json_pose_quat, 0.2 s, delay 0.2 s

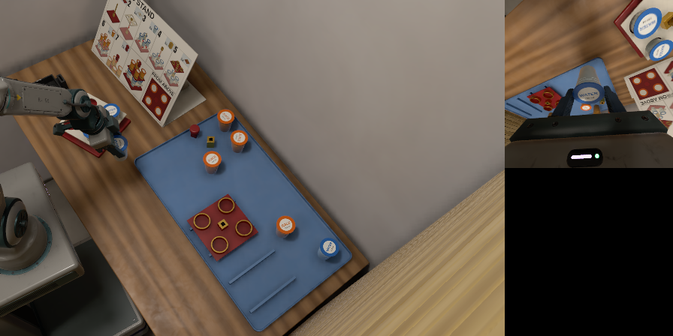R 395 111 208, 34 -9 -94, 27 96 0, 56. Base. Camera 262 -564 1330, 33 34 -88, 84 -52 12
{"arm": {"position": [0.395, 0.111, 0.208], "rotation": [0.175, 0.133, 0.975, -0.023], "gripper": 0.056}, "base": [0.000, 0.000, 0.000]}

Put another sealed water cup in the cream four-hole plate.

{"arm": {"position": [0.347, 0.199, 0.225], "rotation": [0.171, 0.137, 0.975, -0.025], "gripper": 0.046}, "base": [0.000, 0.000, 0.001]}
